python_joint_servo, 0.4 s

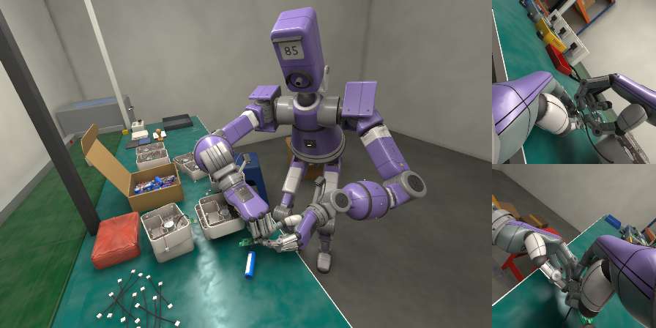R joints 117 20 -62 66 88 -65 -19, 681 13 56, 0 17 -99, 51 85 15, 0, tips 17 36 107, 18 58 108, 7 43 74, -10 40 66. L joints 78 35 -48 103 7 -25 132, 671 18 51, 38 -92 -8, -92 -38 5, 7, tips 14 -43 123, 15 -76 126, 4 -54 123, -10 -40 66. Torso joints 197. Camera 1087 201 479, -79 -42 -45, -42 90 -9
right.servo_j([2.049, 0.346, -1.073, 1.151, 1.528, -1.131, -0.331])
right.gripper.move(0.000)
right.move_thumb(0.017, 0.036, 0.107)
right.move_index(0.018, 0.058, 0.108)
right.move_middle(0.007, 0.043, 0.074)
right.move_ring(-0.010, 0.040, 0.066)
left.servo_j([1.355, 0.607, -0.833, 1.794, 0.126, -0.432, 2.300])
left.gripper.move(0.007)
left.move_thumb(0.014, -0.043, 0.123)
left.move_index(0.015, -0.076, 0.126)
left.move_middle(0.004, -0.054, 0.123)
left.move_ring(-0.010, -0.040, 0.066)
torso.move(0.197)

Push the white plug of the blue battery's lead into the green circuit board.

right.servo_j([2.025, 0.378, -1.069, 1.240, 1.496, -1.085, -0.480])
right.gripper.move(0.001)
right.move_index(0.019, 0.058, 0.107)
left.gripper.move(0.000)
left.move_thumb(0.013, -0.047, 0.121)
left.move_index(0.015, -0.071, 0.126)
left.move_middle(0.005, -0.054, 0.123)
